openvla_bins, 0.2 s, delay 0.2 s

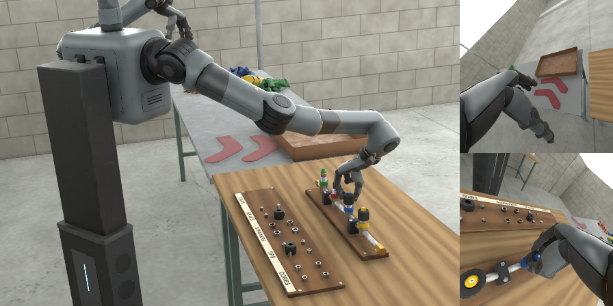R 363 129 1757, 7 94 33, -80 -15 58, 23, tips 17 27 123, 25 66 124, 6 66 125, -13 41 57. L -194 -430 2168, 7 94 34, -61 30 -73, 96, tips 17 13 122, 29 -106 123, 6 -107 125, -18 -107 121. Base. Camera 841, -7 -94 -34

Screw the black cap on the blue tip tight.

129 129 128 132 201 153 20 128 128 128 128 128 128 128 128 128 128 128 128 128 128 128 128 128 128 255 128 128 128 128 128 128 128 128 128 128 128 128 128 128 128
